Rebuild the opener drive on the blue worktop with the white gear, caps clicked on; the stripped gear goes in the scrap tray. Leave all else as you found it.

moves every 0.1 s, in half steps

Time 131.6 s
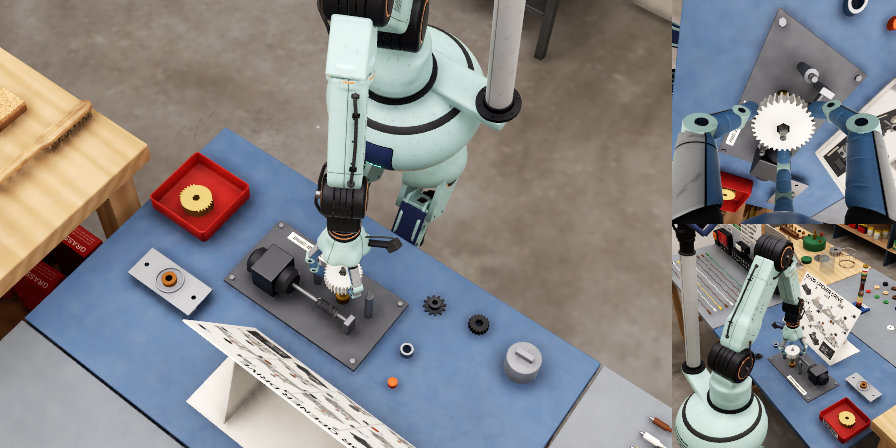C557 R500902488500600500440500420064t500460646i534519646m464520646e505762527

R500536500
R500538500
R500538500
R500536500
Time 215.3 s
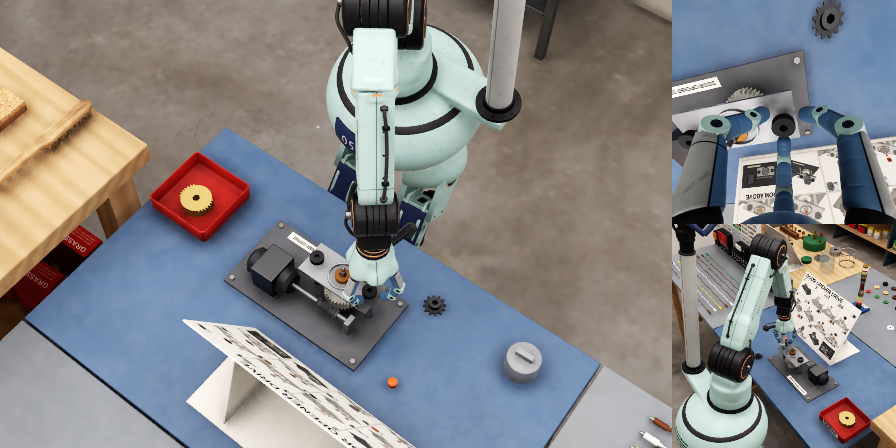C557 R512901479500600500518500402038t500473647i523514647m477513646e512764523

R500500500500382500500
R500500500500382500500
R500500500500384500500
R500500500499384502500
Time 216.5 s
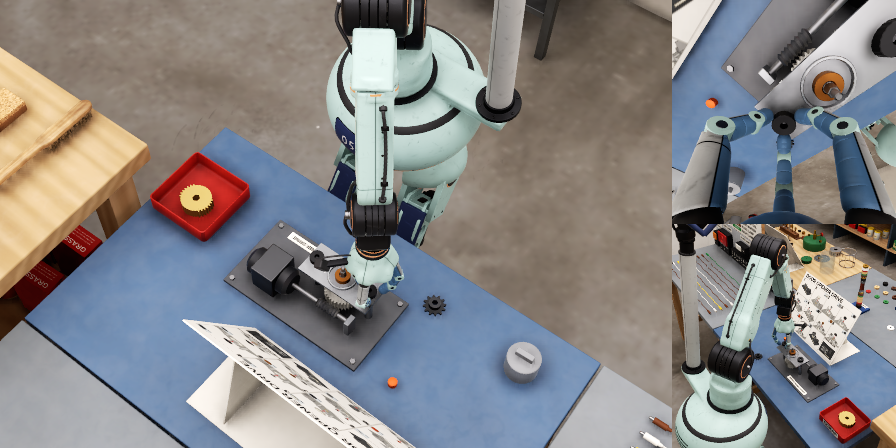C557 R512901479500600500528500596029t500478647i519511647m480511647e512764523

R500500500500488500500t500505498i494496497m507496497
R500500500500548500500t500510496i487492494m513492494
R500500500500594500500i488493494
R500500500500614500500t500507497i490495495m508495496
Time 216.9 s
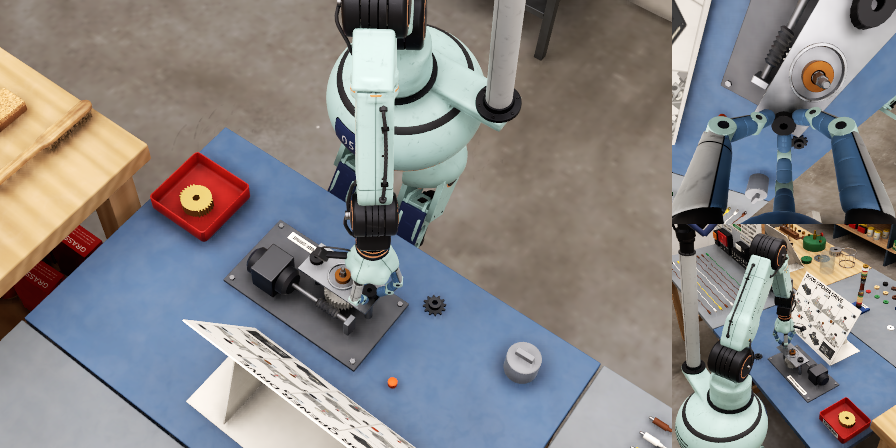C557 R512901479500600500566500575023t500479646i517509646m485509645e512764523

R500498500500618500500t500509496i488494494m509494495
R500498500501618498500t500511495i486493493m511493494
R499500502501616498500t500512494i484492492m513492493
R499500502500618500500t500514494i482491491m515491492
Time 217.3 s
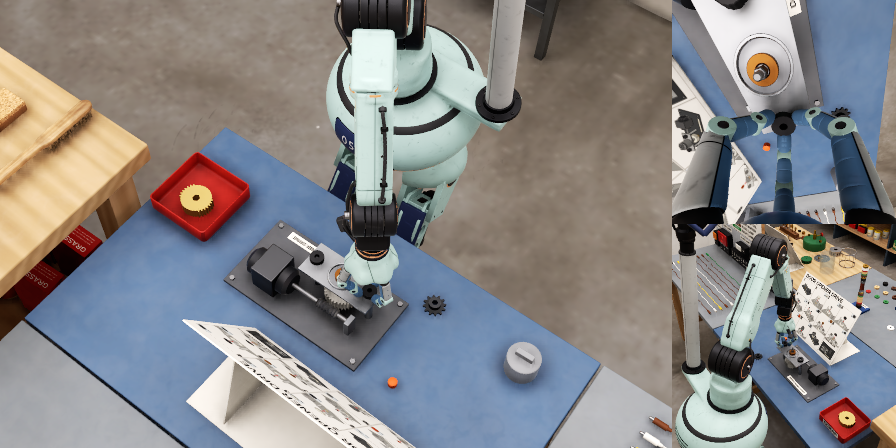C557 R512901479500600500600500496022t500480646i517509646m484509645e512764523

R501498503500616500500t500515493i481490490m517489490
R501498503501616498500
R501500503501616498500
R501500503501616498500
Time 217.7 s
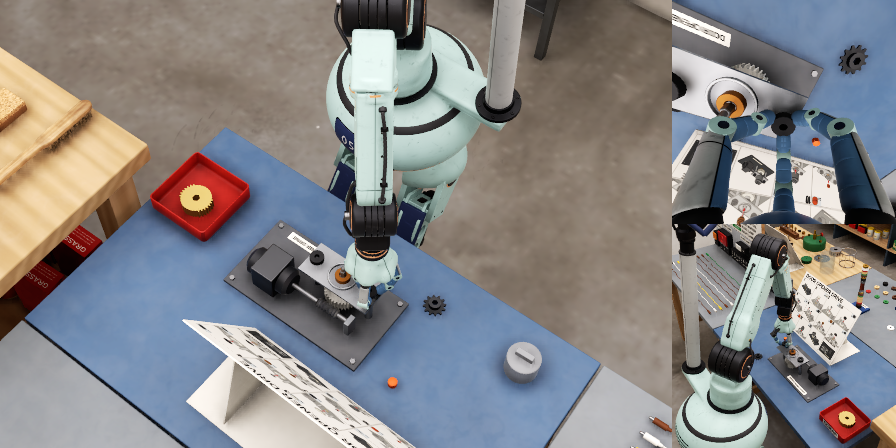C557 R512901479500600500562500421022t500480646i516509646m484509645e512764523

R501498503500616500500
R501498503500618500500
R501500503501618498500
R502500501501618498500
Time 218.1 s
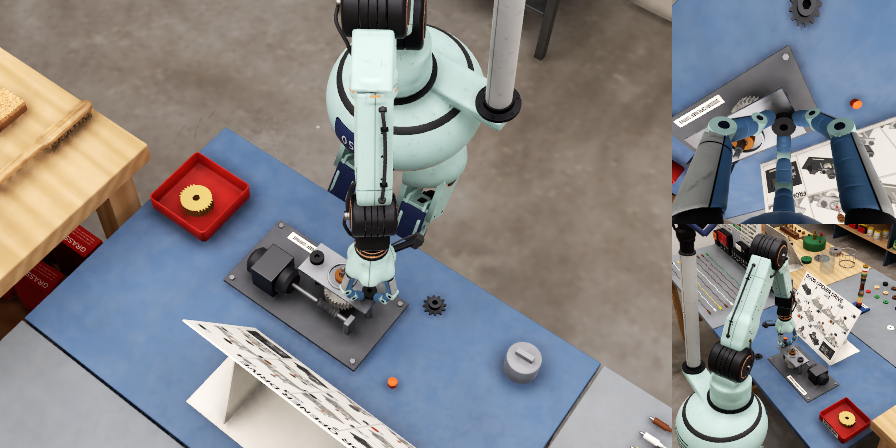C557 R511902479500600500479500402022t500481646i516510646m484509645e512764523

R502498501501618498500
R504498501500616500500
R504500501500616500500
R502500501500618500500
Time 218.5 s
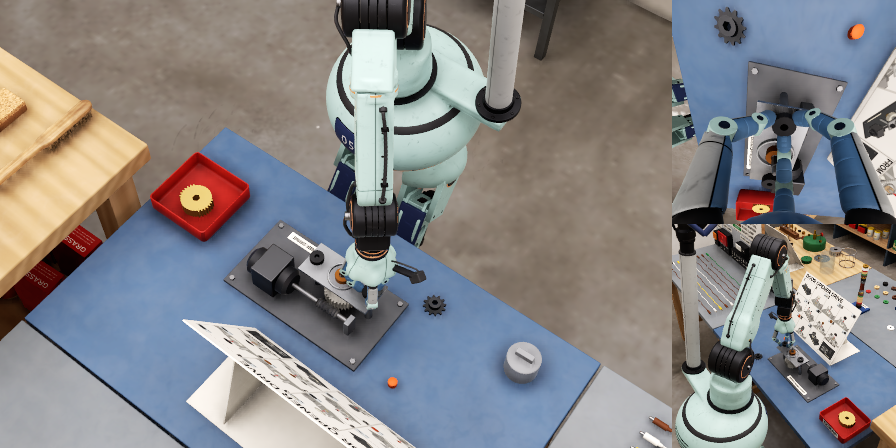C557 R511902479500600501412500453022t500481646i516510646m484509646e512764523

R502498501501616498500
R502498501499618497500
R502500501498618499500
R503500499500616500500
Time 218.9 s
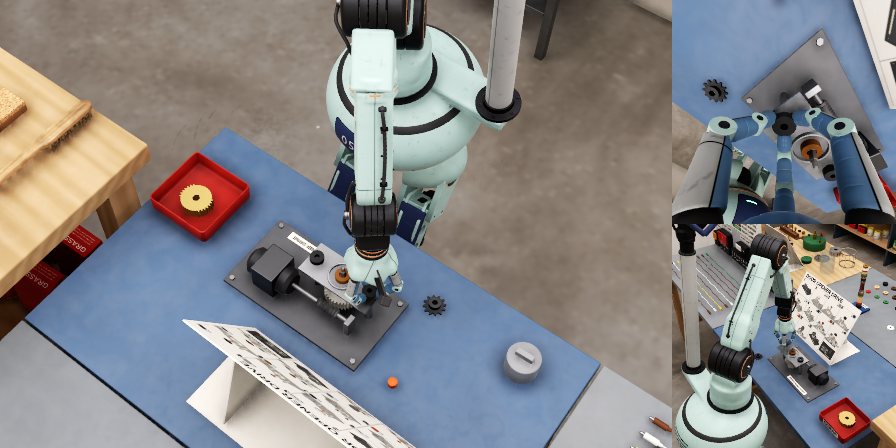C557 R512902479500600500408500538022t500481646i516510646m485510645e512764523

R503498499500618500500t500510495i486492492m513491492
R503498499500618500500t500503499i495497498m505497498
R503500499501608498500t500499500i501500500m499500500
R500500500500566500500t500497500i502502500m497501500
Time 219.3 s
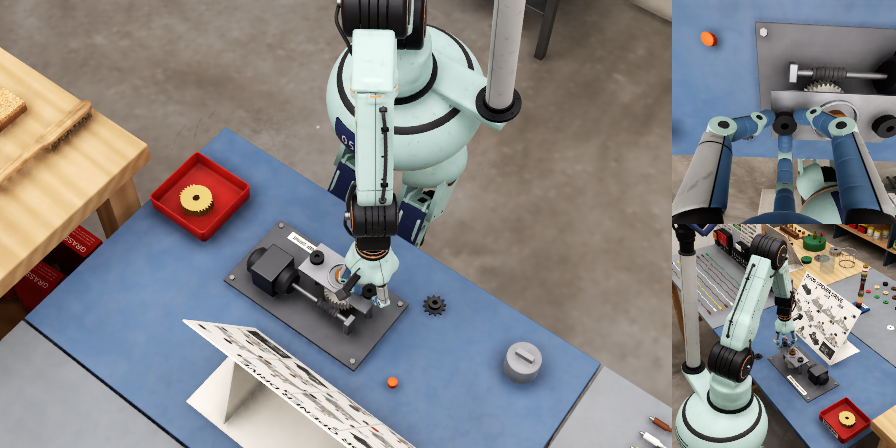C557 R512902479500600501463499593025t500480646i519510647m484511646e512764523

R500500500500524500500t500495500i503503500m495502500
Rt500493500i506504499m493503500
Rt500495501i505503500m494503501
R500500500500500500500
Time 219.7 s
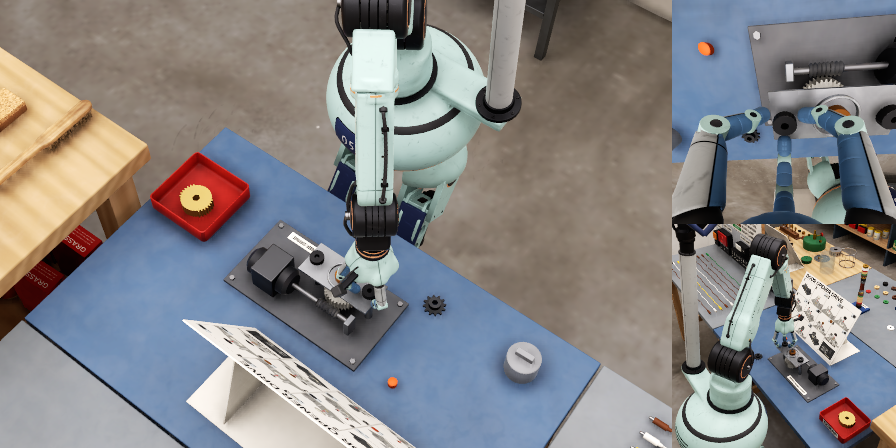C557 R512902479500600501468499595038t500473646i523514646m478514646e512764523

R500500500500492500500
R500500500500452500500
R500500500500408500500
R500500500500388500500
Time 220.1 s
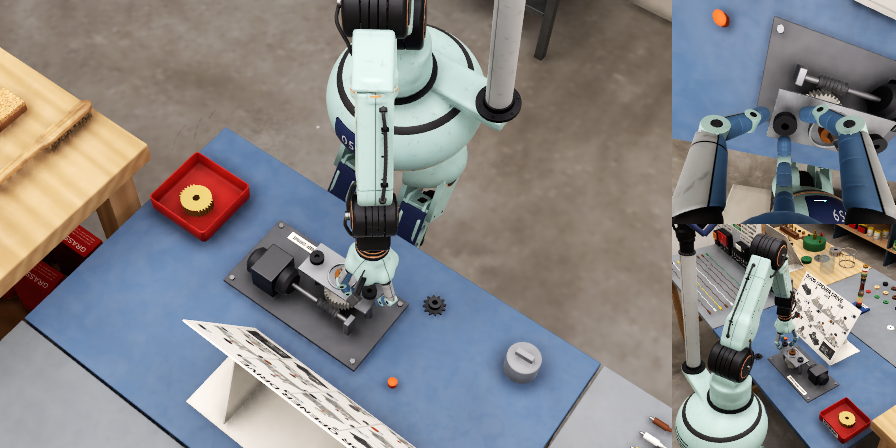C557 R512902479500600501429500571039t500473647i524514647m477514646e512764523

R500500500500382500500
R500500500500380500500
R500500500499382502500
R500500500500384500500
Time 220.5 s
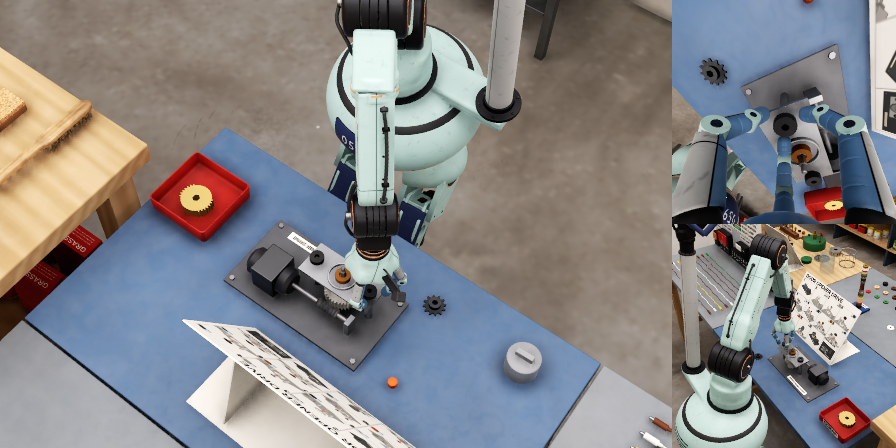C557 R512902479499600500400500490039t500473647i524514647m477514646e512764523

R500500500500384500500
R498500499500382500500
R500500500500382500500
R500500500500384500500
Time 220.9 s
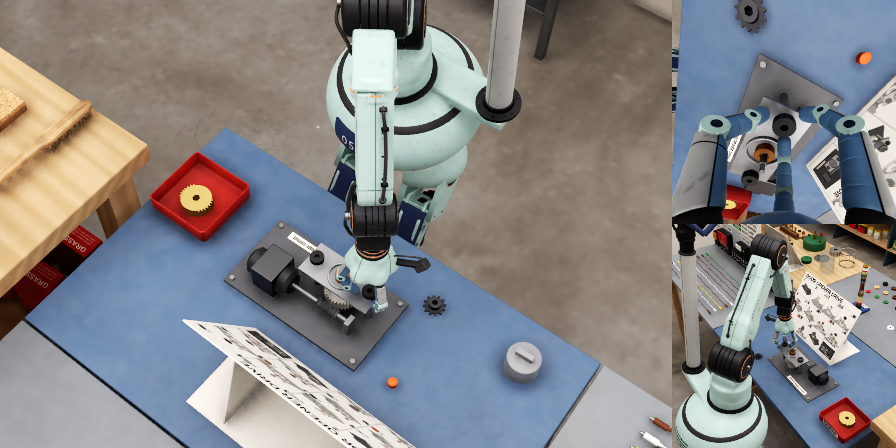C557 R512902479500600500444500417039t500473647i524514647m477514646e512764523

R500500500500384500500
R500500500500382500500
R500500500499382502500
R500500500499382502500
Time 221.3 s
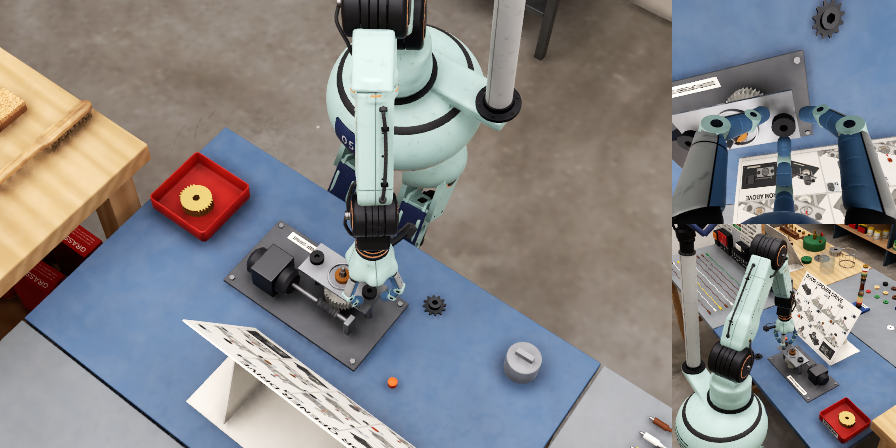C557 R512902479500600500528500404039t500473647i524514647m477514646e512764523

R500500500500384500500
R500500500500382500500
R500500500500382500500
R500500500499384502500
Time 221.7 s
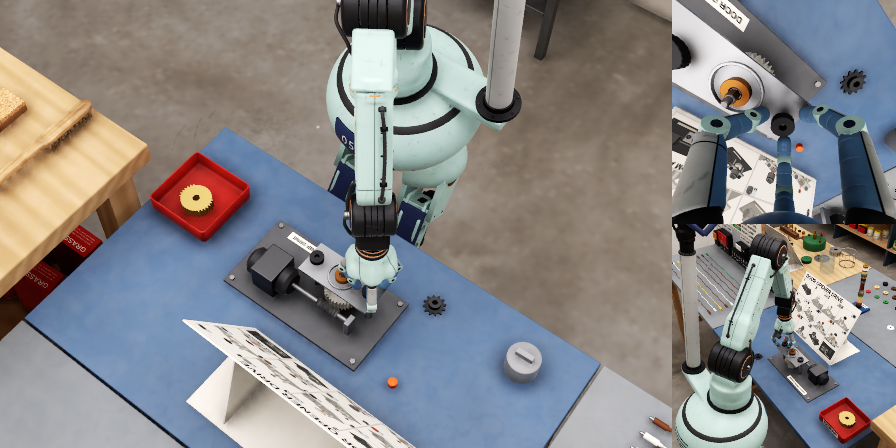C557 R512901479500600500592500461039t500473647i524514647m477514646e512764523

R500500500499384502500
R500500500499384502500
R500500500500382500500
R500500500500380500500
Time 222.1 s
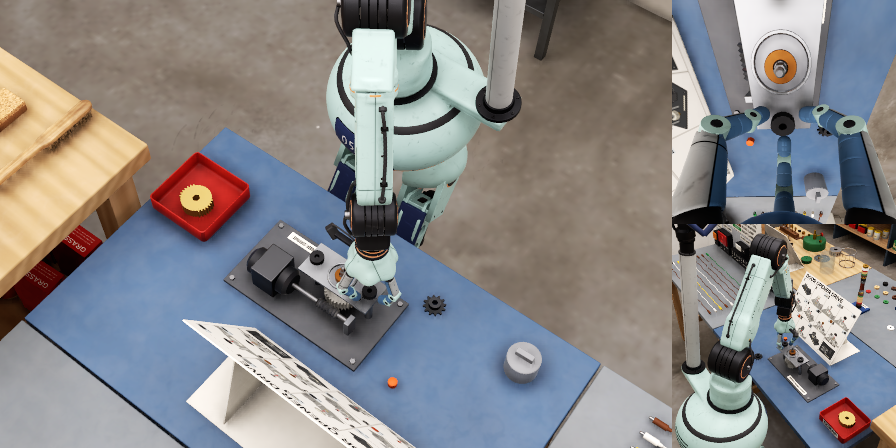C557 R512902479500600500593500536039t500473647i524514647m477514646e512764523

R500500500499382502500t500505500i496497500m504497500
R500500500499384502500
R500500500500394500500t500505500i496497500
R500500500500434500500t500505500i496498500m504498500
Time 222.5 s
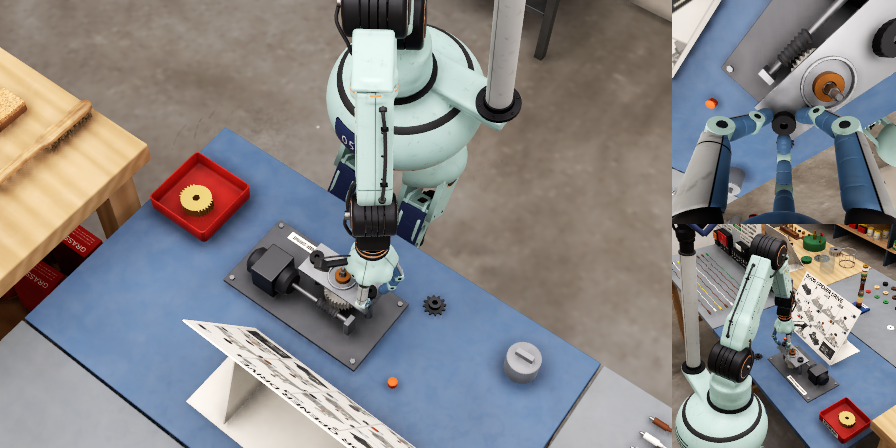C557 R512902479500600500529500596030t500478647i520511647m480511646e512764523

R500500500500488500500t500501500i499500500m501500500
R500500500500550500500t500505498i494497498m506497498
R500500500500596500500t500510495i487493494m512493494
R500500500500612500500t500516492i480489489m519489489
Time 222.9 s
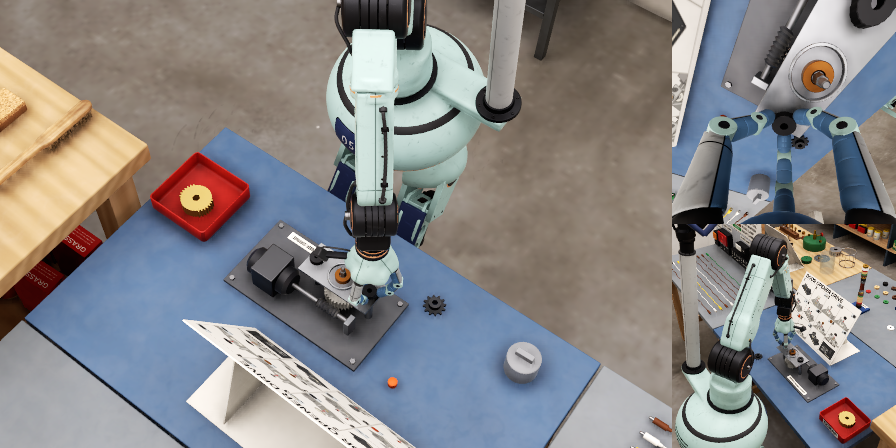C557 R512902479500600500567500574023t500480646i518510646m484509645e512764523

R499500502500616500500
R499498502501618498500t500515493
R499498502501616498500
R502498501500616500500i483489490
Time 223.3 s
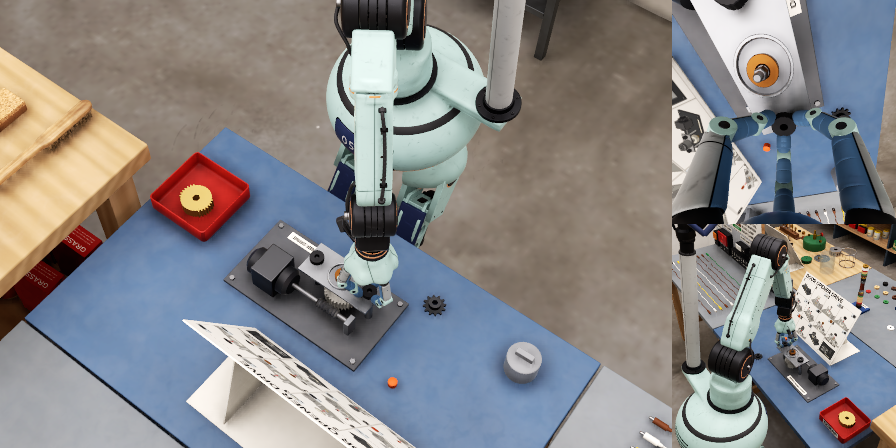C557 R512902479500600500600500507022t500481646i516510646m484509645e512764523

R501498503500618500500
R501498503501616498500
R501498503501616498500
R501498503500616500500
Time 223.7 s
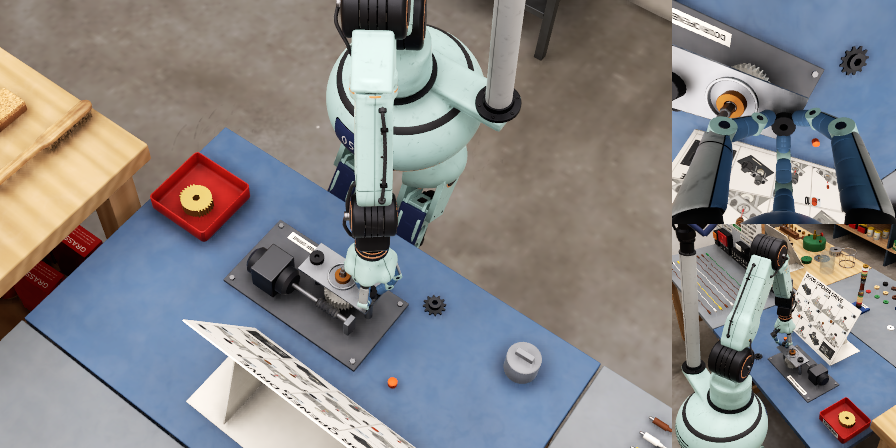C557 R512902479500600500570500429022t500481646i516510645m484509645e512764523

R501498503500618500500
R502498501501616498500
R502498501501618498500
R502498501500618500500
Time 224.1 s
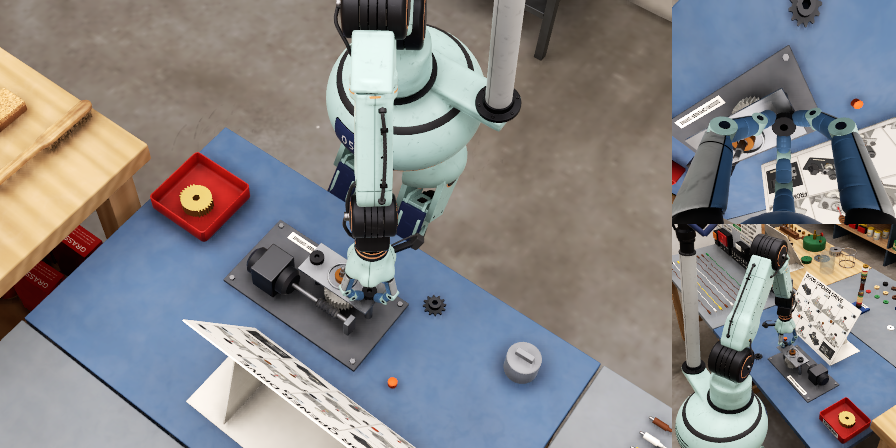C557 R511902479500600501478501402022t500481646i516510646m484509645e512765523

R502498501500616500500
R502498501498616499500i484488490m518491490
R502498501498618499500
R502498501501618498500
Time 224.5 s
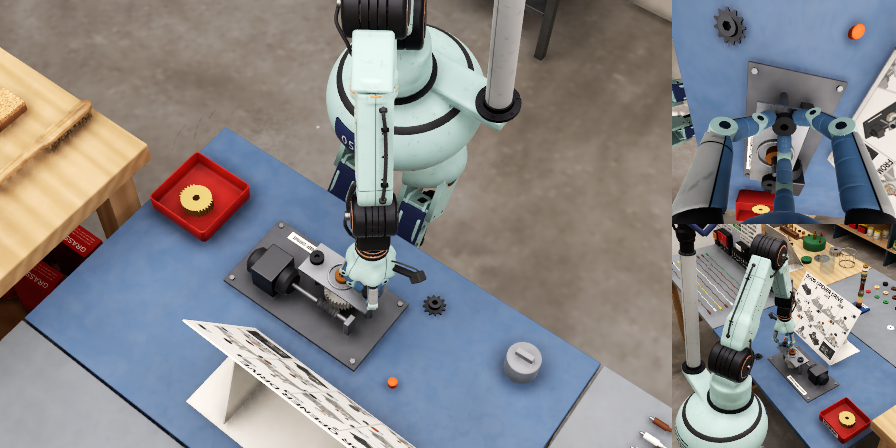C557 R512902479500600500411500454022t500481646i517510646m484510645e512764523

R502498501501618498500
R503498499500616500500
R503498499500618500500
R502498501498618499500
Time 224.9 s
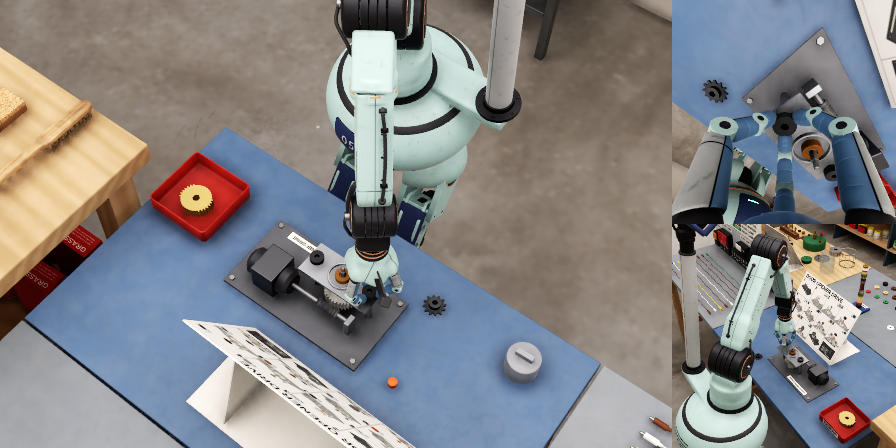C557 R512902479500600501408500539022t500482646i517510646m485510645e512765522

R500498500498616499500t500510495i487491493m513491493
R501498498500616500500t500504499i495497498m504497498
R501498498500608500500t500499500i500501500m499501500
R500498500500568500500t500497500i502502500m497502500
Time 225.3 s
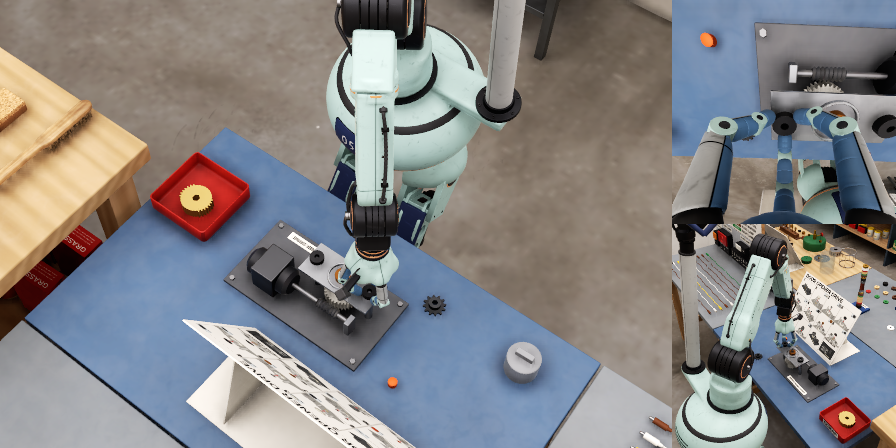C557 R512902479500600500464500593025t500480646i519510646m484511646e512764523

R500500500500524500500t500495500i504502500m496503500
Rt500494500i505503500m493503501
R500500500500500500500t500495500i504503500
R500500500500492500500m496501501
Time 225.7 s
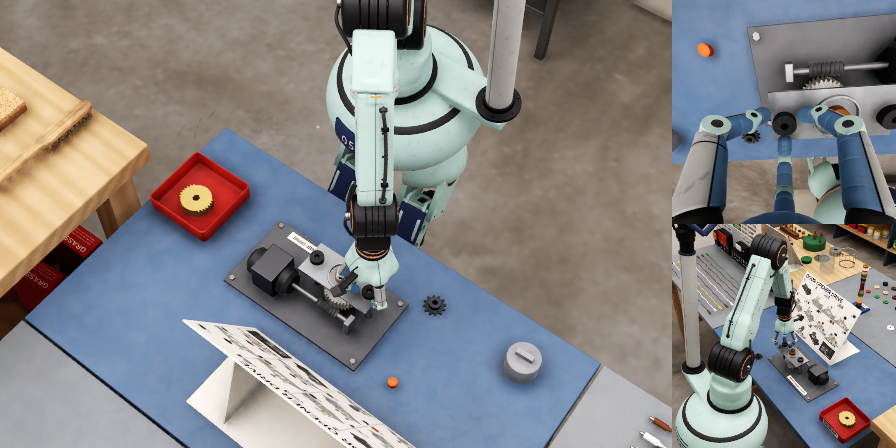C557 R512902479500600500468500595037t500474646i523513646m477514646e512764523

R500500500500450500500
R500500500500408500500
R500500500500388500500
R500500500500382500500
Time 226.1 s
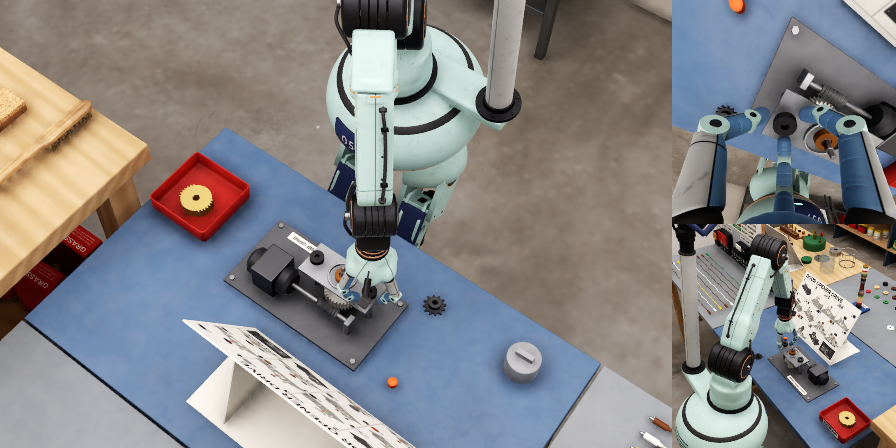C557 R512902479500600500422500563039t500473646i524514646m477514646e512764523

R500500500500380500500
R500500500499382502500
R500500500499382502500
R500500500500382500500
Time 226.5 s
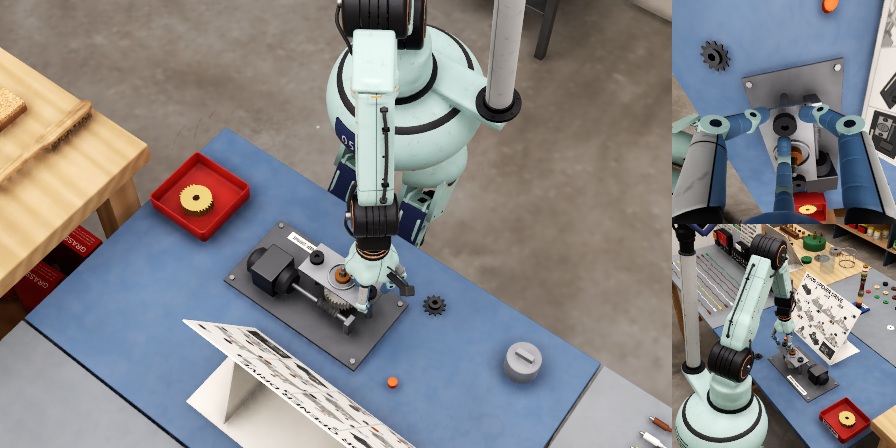C557 R512902479500600500405500469039t500473646i524514646m477514646e512764523

R500500500500382500500
R500500500500382500500
R500500500500384500500
R500500500500382500500
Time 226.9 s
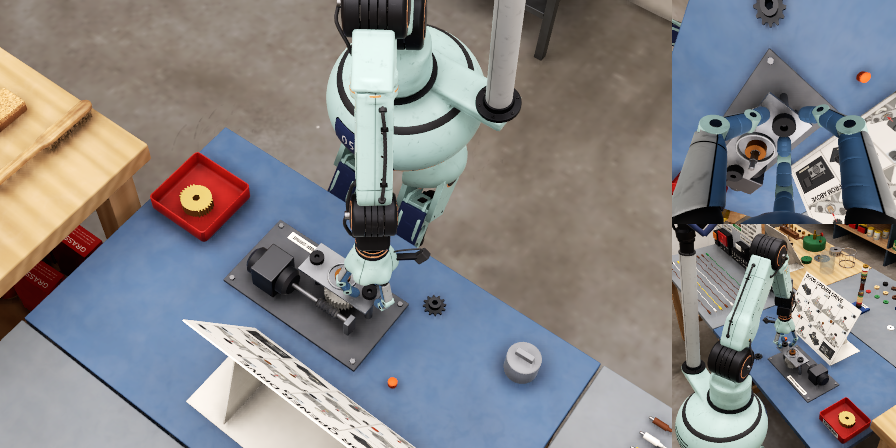C557 R512902479500600500464500407039t500473646i524514646m477514646e512764523

R500500500499384502500
R500500500499384502500
R500500500500382500500
R500500500502382501500
